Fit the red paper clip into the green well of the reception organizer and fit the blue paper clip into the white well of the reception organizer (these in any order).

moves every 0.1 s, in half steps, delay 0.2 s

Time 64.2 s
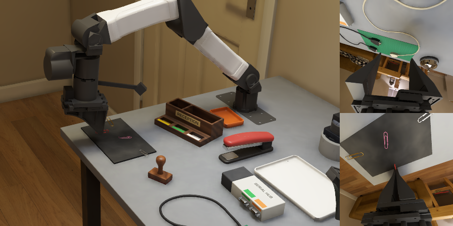C528 R467675549493600496534499406001 L584657437449586494541518411075

R560460504482402527500
R560464504478386530500
R558470506474372532500
R553478512470364532500
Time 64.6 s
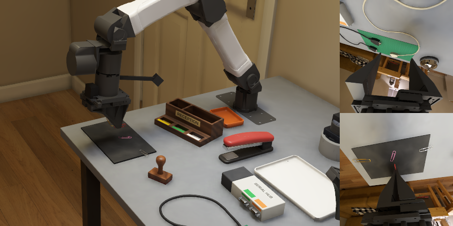C528 R479673552491599492562499421001 L584657437449586494541518411075

R553484518468360530500
R563488521466356522500
R577490522465354514500
R579492520463356507500
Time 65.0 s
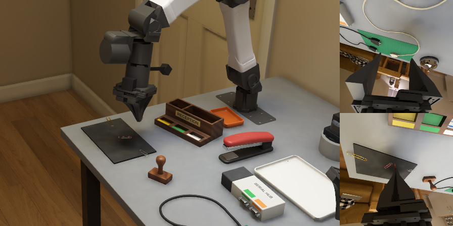C528 R491671558492597477594500467001 L584657437449586494541518411075

R583494518464360503500
R587498516468370498500
R593500515470384494500
R591502515474406494500
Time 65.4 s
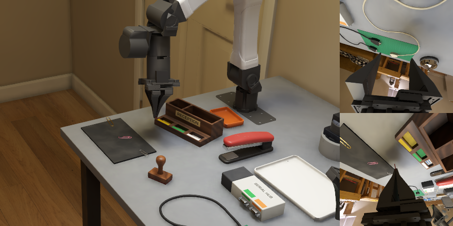C528 R500671562507593464596503527001 L584657437449586494541518411075

R583504512478426494500
R566504505482450499500
R547504493486470503500
R531504488
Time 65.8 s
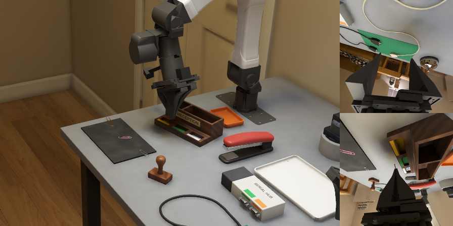C528 R510672564524589462579505562001 L584657437449586494541518411075

R519504489
hold
hold
hold
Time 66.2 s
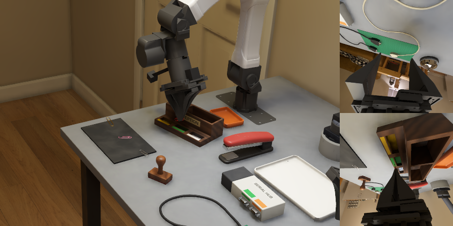C528 R516673564529588463571506570001 L584657437449586494541518411075

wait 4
R512512499500494498500
R522524504505490492500
R526532506507488488500
R524534506507488488500
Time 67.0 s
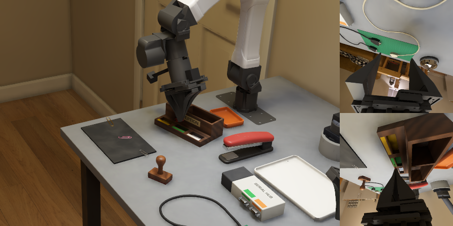C528 R516674564529588463571506570001 L584657437449586494541518411075

R522534508507492486500
R520528507507494488500
R516524507
R516522505505496490500
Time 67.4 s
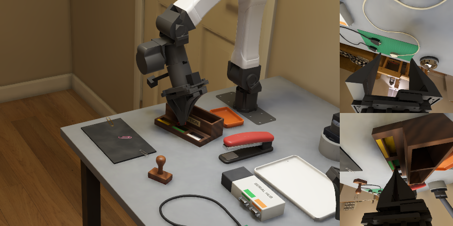C528 R518677564534587465569502573001 L584657437449586494541518411075

R516520505505496492500
hold
hold
hold
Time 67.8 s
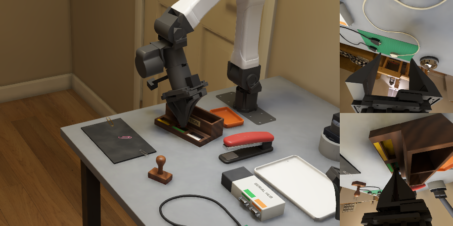C528 R518678564536587467569499573001 L584657437449586494541518411075

hold
R512514503502496496510
hold
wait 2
R510512503
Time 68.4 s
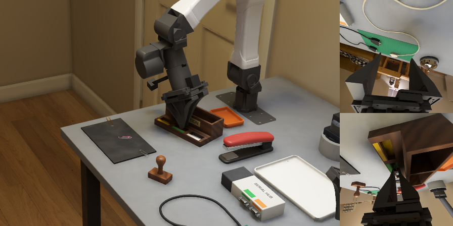C528 R519678564536587467569499573011 L584657437449586494541518411075

hold
R508504501500496498500
R504492498498496506500
R500480496493496510500
R496472494491496513500
R494450494491496515500
R491424491491496513500
R493402491493496510519
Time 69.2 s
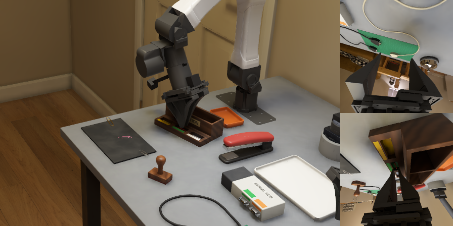C528 R518677564535587466568501573011 L584657437449586494541518411075

R495382492495496508500
R500386496
R514406505
R523434510
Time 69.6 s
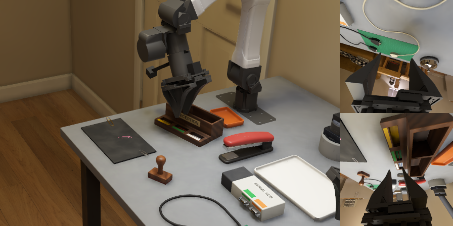C528 R516667563529588463568508573030 L584657437449586494541518411075

hold
R520472507
hold
hold
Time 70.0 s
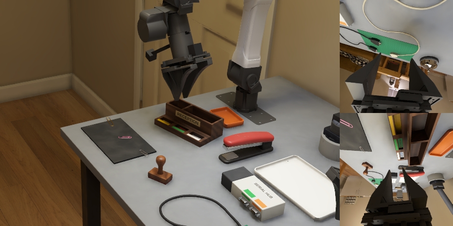C528 R516657563529588462568509573030 L584657437449586494541518411075

R497522488496496502504
R490562477494494500500
R486596473494494498500
R486618473
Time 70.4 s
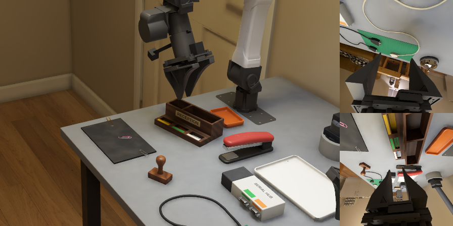C528 R517657563531588464568506573030 L584657437449586494541518411075

R482608475494494498500
R480582474
R482552477
hold
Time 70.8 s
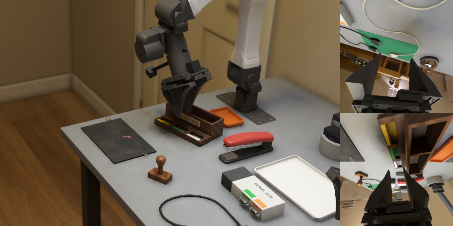C528 R517670562535587465568502574034 L584657437449586494541518411075

hold
hold
hold
hold
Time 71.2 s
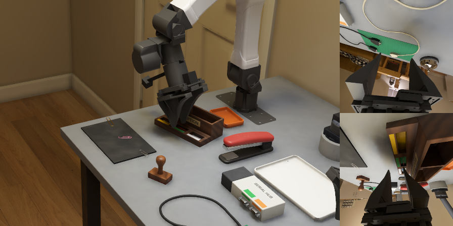C528 R514675561532587463567506574034 L584657437449586494541518411075

hold
R506514506503502492500
R507516519507506486500
R508522523509506485500
R509522521509506485500
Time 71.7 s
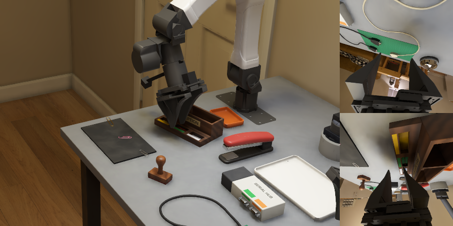C528 R514675560532587463567507574034 L584657437449586494541518411075

hold
R509512511507502490500
R507508509
hold
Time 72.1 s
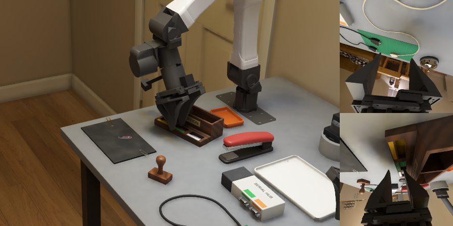C528 R514678562535587464569502572034 L584657437449586494541518411075

hold
hold
R504508502502500494500
R504512498
R504516498
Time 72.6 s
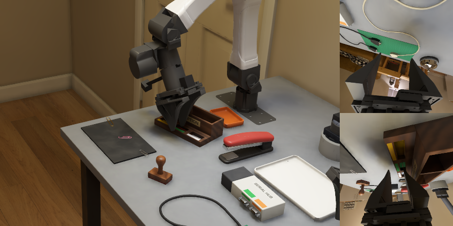C528 R514678562536587465569501572034 L584657437449586494541518411075

R504516498502500494500
R502514498502500494500
R502514500
hold
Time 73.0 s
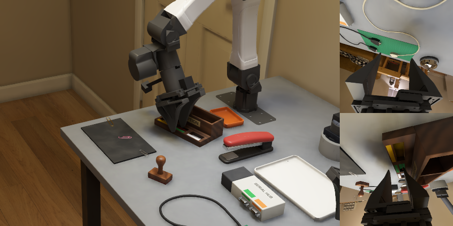C528 R515679562537586466569500573034 L584657437449586494541518411075

hold
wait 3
R500508498500500498497
R500508498500500498496
hold
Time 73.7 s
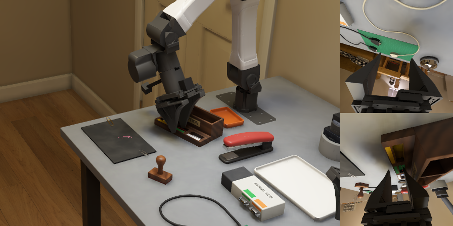C528 R515680563538586466569498573034 L584657437449586494541518411075

R500508498500500498497
hold
R500508498500500498497
hold
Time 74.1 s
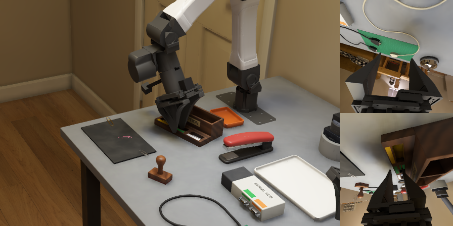C528 R515680563538586466569499573027 L584657437449586494541518411075

hold
R504498500498500502500
R506488502496500506500
R506480502495500508500
R504468502491500511500
R490436501489500509500
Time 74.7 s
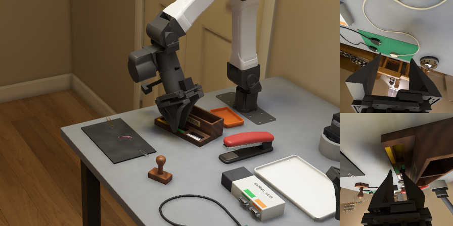C528 R515680563538586466569499573024 L584657437449586494541518411075

R479410509488500503500
R468402522493504491500
R456406533497508484500
R465432546505510480500
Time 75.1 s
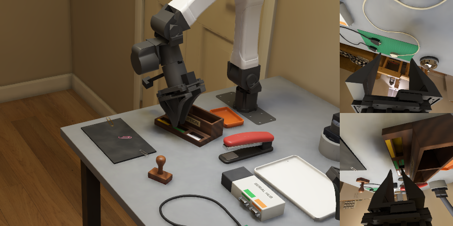C528 R515675563534587464569503572024 L584657437449586494541518411075

R484466553514508475500
R505488544
hold
hold
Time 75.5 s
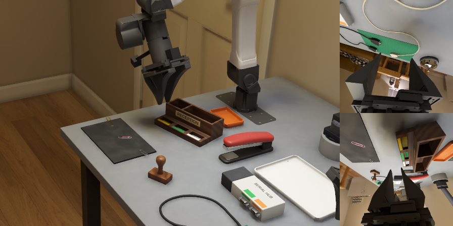C528 R505663568533586460574503567024 L584657437449586494541518411075

R505496512
hold
hold
hold
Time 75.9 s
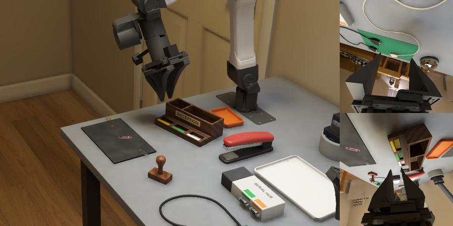C528 R507662571538584462574497567024 L584657437449586494541518411075

hold
hold
hold
hold
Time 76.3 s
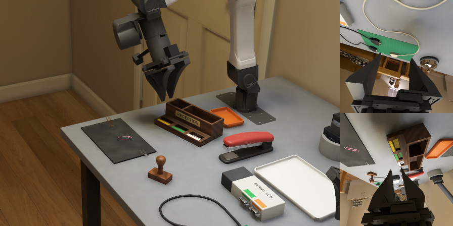C528 R507662571538584462574496567024 L584657437449586494541518411075

hold
hold
hold
hold
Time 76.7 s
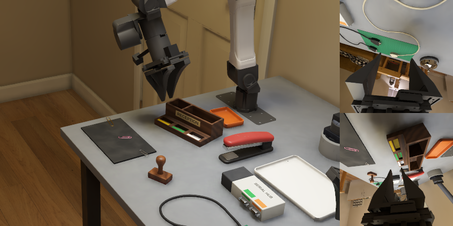C528 R507662571538584462574496567024 L584657437449586494541518411075

done
